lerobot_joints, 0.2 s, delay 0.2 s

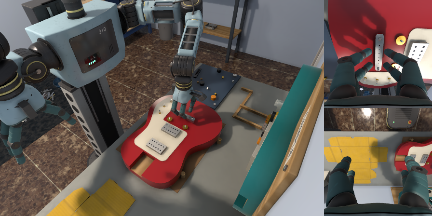R joints 0 108 28 113 -61 107 122, 354 -361 321, 0 0 -100, 0 100 0, 112, tips 19 -66 131, 19 66 131, -19 66 131, -19 -66 131. L joints 95 30 -104 99 -88 78 -20, 458 81 72, 0 0 -100, 2 -100 0, 25, tips 18 21 130, 19 -21 131, -19 -20 131, -19 20 130. Torso joints 677. Base. Camera 776 -415 684, -47 53 -71, 80 60 -7
{"right_j1.pos": 0.0, "right_j2.pos": 108.2, "right_j3.pos": 28.2, "right_j4.pos": 113.2, "right_j5.pos": -61.0, "right_j6.pos": 106.8, "right_j7.pos": 122.2, "right_grip.pos": 100, "right_thumb_x.pos": 18.6, "right_thumb_y.pos": -65.9, "right_thumb_z.pos": 131.1, "right_index_x.pos": 18.6, "right_index_y.pos": 65.8, "right_index_z.pos": 131.2, "right_middle_x.pos": -18.6, "right_middle_y.pos": 65.7, "right_middle_z.pos": 131.2, "right_ring_x.pos": -18.6, "right_ring_y.pos": -65.8, "right_ring_z.pos": 131.2, "left_j1.pos": 94.9, "left_j2.pos": 29.9, "left_j3.pos": -104.3, "left_j4.pos": 99.4, "left_j5.pos": -87.9, "left_j6.pos": 77.7, "left_j7.pos": -20.0, "left_grip.pos": 23, "left_thumb_x.pos": 18.3, "left_thumb_y.pos": 20.9, "left_thumb_z.pos": 130.5, "left_index_x.pos": 18.6, "left_index_y.pos": -20.7, "left_index_z.pos": 130.7, "left_middle_x.pos": -18.6, "left_middle_y.pos": -20.5, "left_middle_z.pos": 130.7, "left_ring_x.pos": -18.6, "left_ring_y.pos": 20.5, "left_ring_z.pos": 130.5, "t1.pos": 676.7, "forward.pos": 0.0, "left.pos": 0.0, "turn_left.pos": 0.0}

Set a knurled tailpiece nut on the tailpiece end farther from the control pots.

{"right_j1.pos": 0.0, "right_j2.pos": 108.2, "right_j3.pos": 28.2, "right_j4.pos": 113.3, "right_j5.pos": -61.0, "right_j6.pos": 106.7, "right_j7.pos": 122.2, "right_grip.pos": 100, "right_thumb_x.pos": 18.6, "right_thumb_y.pos": -65.8, "right_thumb_z.pos": 131.2, "right_index_x.pos": 18.6, "right_index_y.pos": 65.7, "right_index_z.pos": 131.2, "right_middle_x.pos": -18.6, "right_middle_y.pos": 65.7, "right_middle_z.pos": 131.2, "right_ring_x.pos": -18.6, "right_ring_y.pos": -65.7, "right_ring_z.pos": 131.2, "left_j1.pos": 98.7, "left_j2.pos": 48.8, "left_j3.pos": -104.5, "left_j4.pos": 120.2, "left_j5.pos": -86.9, "left_j6.pos": 79.3, "left_j7.pos": 21.8, "left_grip.pos": 23, "left_thumb_x.pos": 18.2, "left_thumb_y.pos": 21.3, "left_thumb_z.pos": 130.4, "left_index_x.pos": 18.6, "left_index_y.pos": -20.4, "left_index_z.pos": 130.6, "left_middle_x.pos": -18.6, "left_middle_y.pos": -20.9, "left_middle_z.pos": 130.6, "left_ring_x.pos": -18.6, "left_ring_y.pos": 21.4, "left_ring_z.pos": 130.5, "t1.pos": 676.7, "forward.pos": 0.2, "left.pos": 0.0, "turn_left.pos": 0.0}
